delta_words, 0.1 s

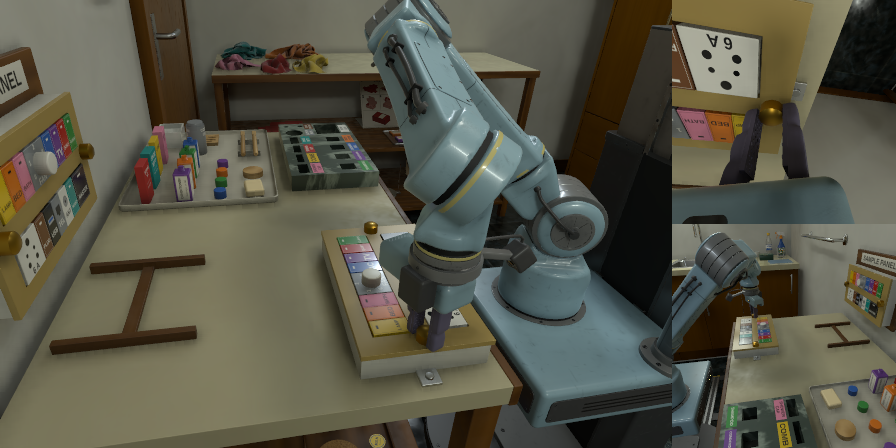R 110 337 366, 0 100 0, 53 0 -85, 21. Camera 388, 1 48 87, 100 -2 0

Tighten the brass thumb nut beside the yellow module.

R left 4 down 1 near 1 cw 27 close 10
